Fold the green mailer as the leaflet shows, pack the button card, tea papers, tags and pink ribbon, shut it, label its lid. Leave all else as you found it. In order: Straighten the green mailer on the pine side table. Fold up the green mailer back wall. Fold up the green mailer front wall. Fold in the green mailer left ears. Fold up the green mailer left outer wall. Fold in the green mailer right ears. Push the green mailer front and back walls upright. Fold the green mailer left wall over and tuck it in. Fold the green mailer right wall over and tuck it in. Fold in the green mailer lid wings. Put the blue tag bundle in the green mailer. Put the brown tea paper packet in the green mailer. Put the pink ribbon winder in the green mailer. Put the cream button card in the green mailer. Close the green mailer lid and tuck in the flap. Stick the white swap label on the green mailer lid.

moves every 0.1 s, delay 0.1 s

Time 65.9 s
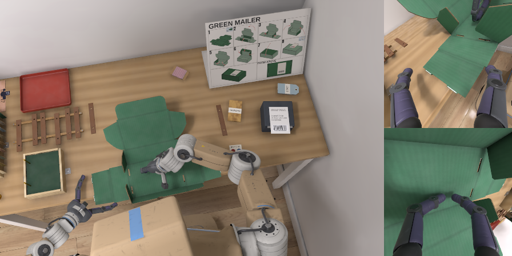C569 R457852337456590506412458479011t500487645i500515647e541784323 L409855318542549576578524442126t500583642i500419643e358789221

L504496511501495497500
L503487504498497496500
L503481501497498496500t500498501
Rt500478506 L504479503498499497500
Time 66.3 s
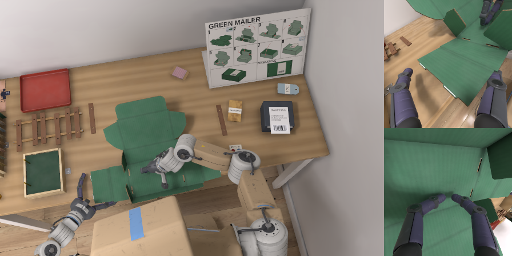C569 R457852337456590505412458479011t500487645i500515647e541784323 L410853321539546579582520447126t500582642i500419643e363793221

L507478504499501499500t500498501
L509479506500502501500
L513480509501504502500t500499501
L517481512502506504500
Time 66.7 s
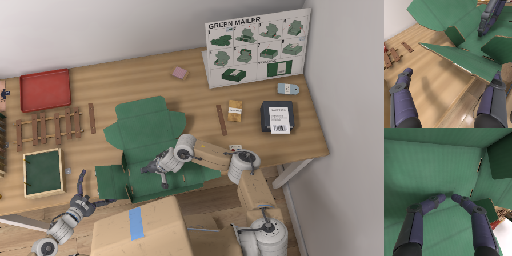C569 R457852337456590505412458479011t500487645i500515647e541784323 L413846323541547578582520446126t500580642i500419643e361791221

Rt500479506 L521484513503508505500
L522488513503508505500
L521491513503508505500
L518492511503507505500
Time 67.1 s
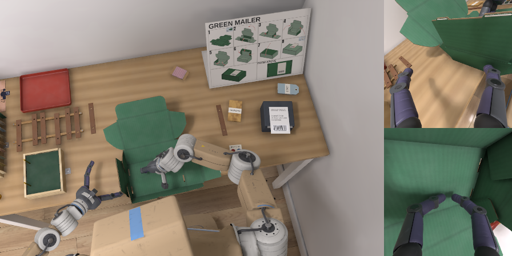C569 R457852337456590505412458479011t500487645i500515647e541784323 L421840328546547575573528438126t500581643i500419643e361793227

L513495507502505503500
hold
L502499500t500500499
hold
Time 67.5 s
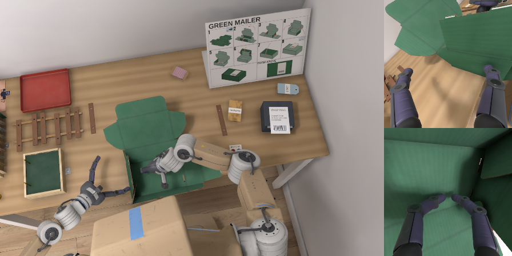C569 R457852337456590505412458479011t500487645i500515647e541784323 L424839331549547573568533434126t500581643i500419643e362795232

L499500498500498499500t500493503i500507503
L487506488498493495500t500492503i500505502e496494486
R504509499 L475511476495487492500t500491504i500516505
Rt500479506 L470513464495486491500t500484505i500529507
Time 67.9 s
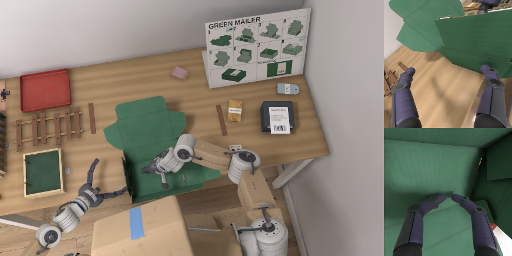C569 R458852337456590505412458479011t500487644i500515647e541784323 L421840328547547575573528437126t500574645i500424645e361794230

L474508459496490493500t500475506i500543506
Rt500478506 L482494462499497498500t500476505i500537503
R504505499500500500500 L493479471503505503500t500483500i500524498
R508488499500500501500t500477506 L506473485506513508500t500518495i500470495
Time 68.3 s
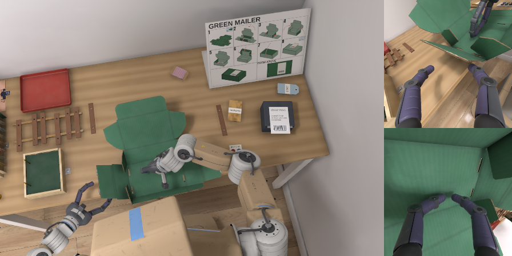C569 R458852337456590505412458479011t500488644i500515647e542784323 L411841313542547577580520444065t500548652i500466652e356784217

R515468499499501502500e517489509 L514475497507517511500
R523455498499501505500t500488503e529486510 L521476503508520512500
R530453495498502507500t500509498e539487507 L524477505508522513500
R536462495494504508500t500516497 L524479507509523513500
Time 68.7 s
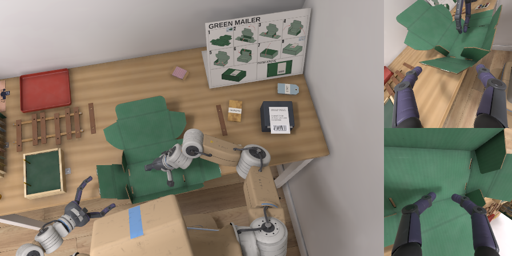C569 R464840337452588505414454481031t500467650i500515647e549780326 L417831312554547570559538429116t500568647i500435648e349776219

R539471496489508508500t500515496e549490499 L524480508509523513500i500498499
R541482498484512508500e550490494 L524481509509522513500
R541491499480514507500e549493488 L525483510509522514500
R542498499478516507500 L527484512509522515500
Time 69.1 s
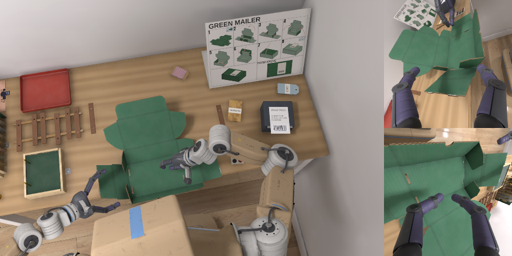C569 R479829335443582497418443501015t500484646i500515647e568777325 L427823315565549558526556422120t500569646i500432647e348777229

R540502500478516506500t500501500 L528487513509522515500
R539504500479516506500 L528489514509522515500
R538505500479516506500 L527491515509521516500
R536506501479516505500 L527493515510520516500
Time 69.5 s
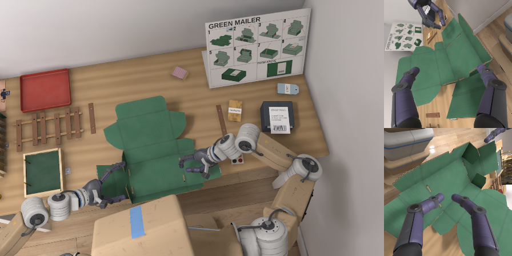C569 R495830335434574488428442537014t500485646i500515647e586776317 L439819320570557544489569428120t500569646i500432647e351783247

R534508503478516505500 L527496516510520516500
R532510505478516505500 L528498517511520516500
R530511508478515504500 L527499518511520516500
R526511510478514504500 L525501517510519516500
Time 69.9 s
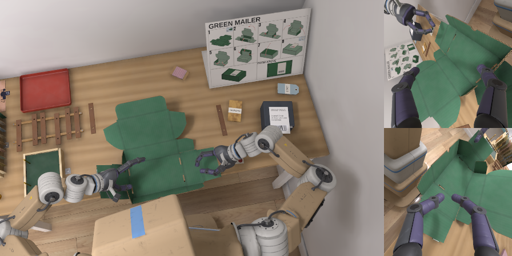C569 R509834337425564482444454569013t500485646i500515647e595776309 L450818327567566534455572448120t500569646i500432647e361784269

R524512511478515503500 L524502516510519516500
R522513512477515503500 L524503514511520516500e529484542
R519514513477514503500 L522503512510518515500e525478537
R517514515477514502500 L513502508507511510500e516482524
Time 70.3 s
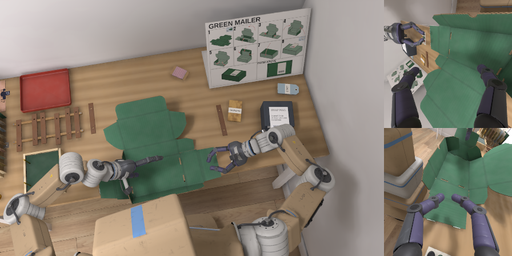C569 R519839342417553480463477590013t500485646i500515647e594777308 L460820334559576526428565476120t500569646i500432647e373780287

R514512515479513502500
R508507509487509501500
R503501503 L499499498500500500500
hold
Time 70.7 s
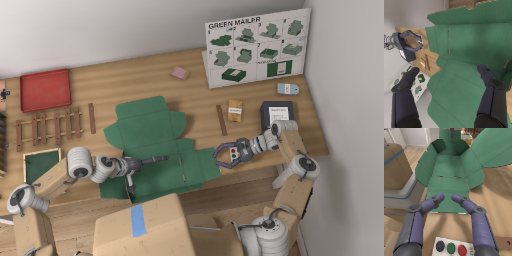C569 R524844347413545481478499598013t500485646i500515647e585777316 L462820335556578526423561483120t500569646i500432647e376776293

R500499499500500499500
R499499499
hold
hold
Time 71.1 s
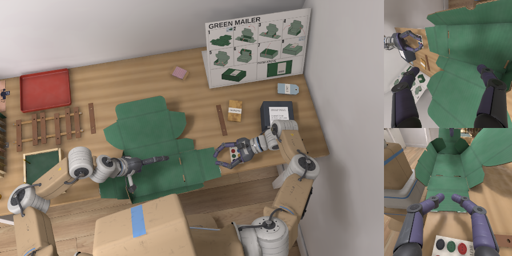C569 R525844348413545481478499598013t500485646i500515647e584777317 L463820335556579526423561483120t500569646i500432647e377776293

hold
R498497497 L498498498
R498497496 L498498497
hold
hold
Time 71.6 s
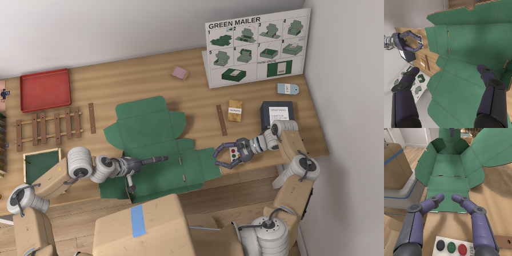C569 R524844347413545480478499598013t500485646i500515647e585778316 L462820335556578526423561483120t500569646i500432647e376776293

L499499499
hold
R495500501t500490500i500510500 L500506499
R489504506t500478500i500522500e482499513 L503521500
R484507509t500471500i500532500e473499517 L505534501
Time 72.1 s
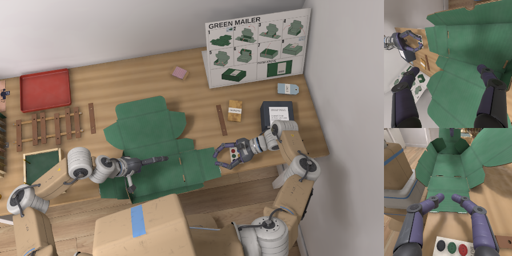C569 R524844347413545481478499598014t500485646i500515647e584778316 L462820335556578526423561483120t500569646i500432647e377776293

R484509506500500500500t500464500i500538500e475501513 L505540501
R485509502500500501500t500475499i500529499e479503508 L503537500
R486509500t500484499e481505506 L502531499
R484509504 L501523499
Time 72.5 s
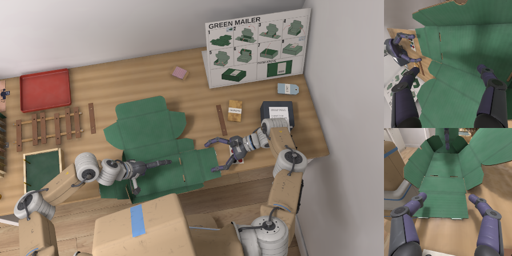C569 R518848351413544480478500597096t500443647i500556648e575778321 L465836336556579525423561483120t500569646i500432647e379784289

R482510513500501500500 L500516499
R478506514500500500500t500499500 L499509499
R473502505
R472500495
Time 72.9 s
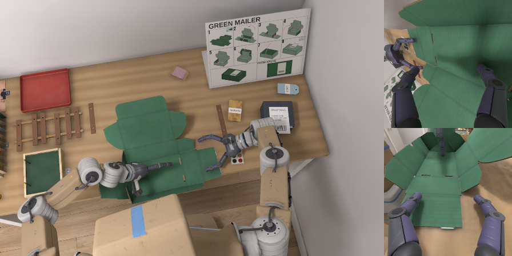C569 R511852355412544480477500597108t500438646i500562646e563780325 L465843336556579526423561483118t500567646i500432647e380787287

R475498490 Lt500503499
R482496487 Lt500504499
R490494486500500499500
R497493486 Lt500505499
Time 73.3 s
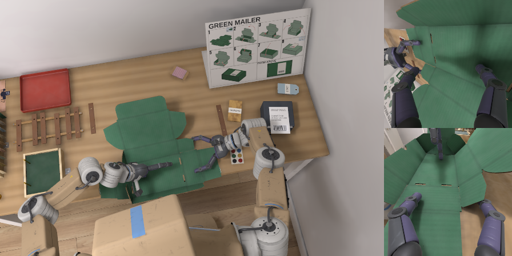C569 R501852353412544480478500597108t500437646i500562646e561782324 L465844336555579526422560483117t500566646i500432647e381787287

R500492487
R501492487501500499500 L500503498t500506499
R500493487i500499501
R499493487i500498501
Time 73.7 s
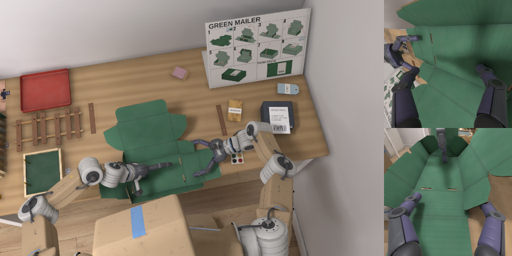C569 R500850349413545480478500597109t500437646i500563646e570786318 L465844336555579526422560483118t500566646i500432647e381787287

R497493487500500500500 Lt500507498
R493493487500500499500i500496501
R486495488i500496501 Lt500507498
R479497489i500495501 Lt500507498
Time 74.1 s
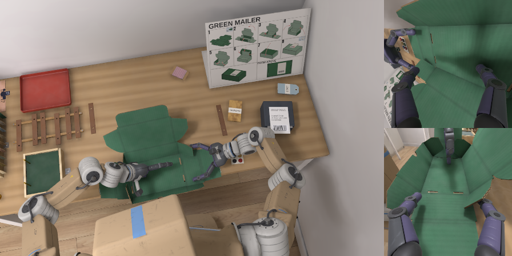C569 R499848343414547481478500598111t500437646i500564646e576789312 L465844336555579526422560483118t500567646i500432647e381787287

R474499490 Lt500507498
R485500494 Lt500508498
R511500501
R533499507
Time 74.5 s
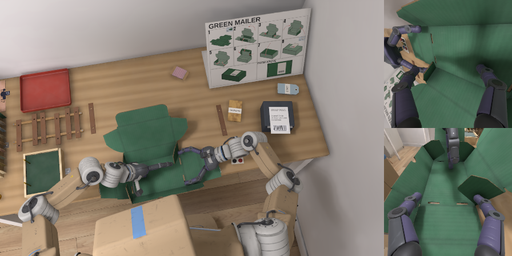C569 R492848340414547481478500598108t500437646i500561647e574793309 L465844336555579526422560483119t500567646i500432647e381787287

R541498509i500499500e515482509
R540500503i500502500e516483507 Lt500509497
R534503493500499501500e516489498
R521505482500499502500
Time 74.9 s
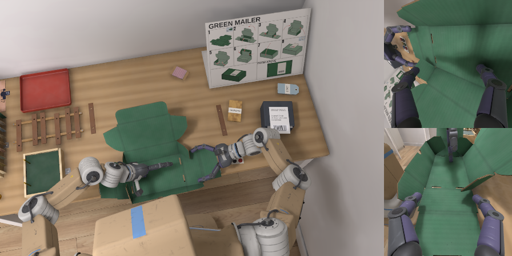C569 R507848343414547481478500598106t500437646i500560647e580787311 L465844336555579526422560483119t500568646i500432647e381787287

R504506476500500502500
R489504477499500502500
R479500486
R477498495500500500500
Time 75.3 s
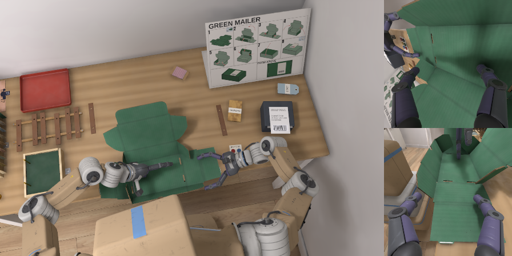C569 R510851335413544480478499597108t500437646i500562647e585789305 L465844336555579526422560483119t500568646i500432647e381787287

R484496503 L498504498500500498500t500509497
R491496507500500499500
R494496509
R494495509501500499500
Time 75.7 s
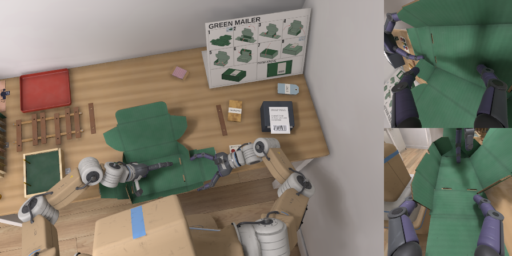C569 R504850335413544480477500597108t500437646i500562647e582790306 L465844336555579526422560483119t500568646i500432647e381787287

R494495509501500498500
R494496508 Lt500510498
R492496508t500501500
R488496506
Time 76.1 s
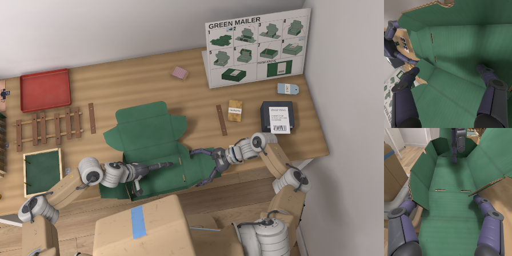C569 R502849339414546480477500597109t500436646i500562647e580789309 L465843336555579526422560483120t500568646i500432647e381787287

R482496503500500499500t500502500
R477497499
R474498496t500503501 Lt500510496
Ri500500499
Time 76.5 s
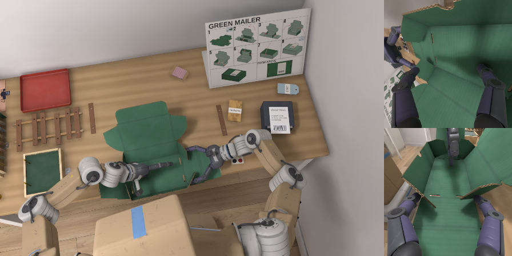C569 R496848341414547480477500597109t500437645i500562647e575790312 L465843336555579526422560482120t500568647i500432647e381787287

R504499500i500500499
R522499504501501500500
R531499506 L499504498
R527498505t500499500
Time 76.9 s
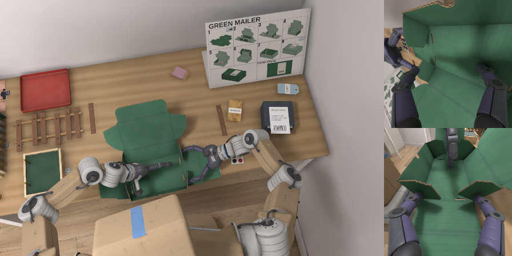C569 R495848342414547480477500597107t500438646i500562646e576789312 L465843336555579526422560482120t500569646i500432647e381787287

R514498502
hold
hold
hold
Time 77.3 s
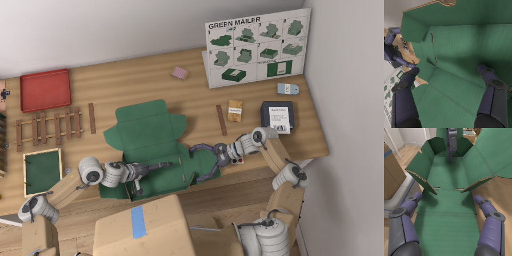C569 R503848343414547480477499597107t500438646i500562646e578787312 L465843336555579526422560482121t500569646i500432647e381787287

Lt500508497
R499499499
Lt500508498
R499499499
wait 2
R498500500499500502500t500496500i500504501
R497500501499500505500t500486498i500516498
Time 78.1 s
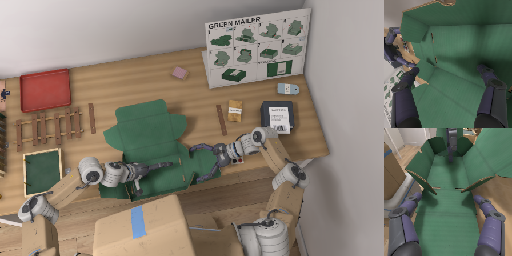C569 R503848343414547480477499597108t500438646i500562646e578787312 L465843336555579526422560482120t500569646i500432647e381787287

R495502497499500506500t500477492i500527490
R492503491499500505500t500468481i500534482 Lt500508498
R489505489499500505500t500475483
R488504493498500506500t500485488i500515490
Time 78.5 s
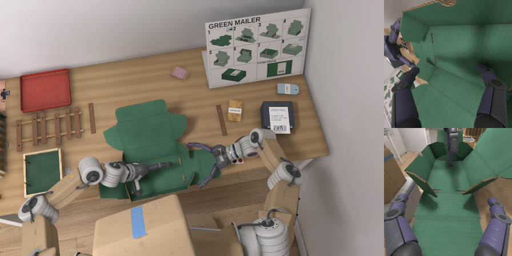C569 R501850342411540479477500597126t500413638i500587638e575788314 L465843336555579526422560482120t500569646i500432647e381787287

R489503500498500506500
R491501507499500505500
R485499505
R476499498 Lt500508497
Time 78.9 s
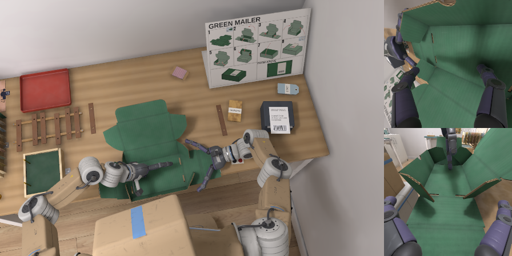C569 R497851343408532479477500597126t500399627i500602628e566788318 L465843336555579526422560482120t500569647i500432647e381787287

R470500492
R471500491500501500500
R481500494
Lt500507497
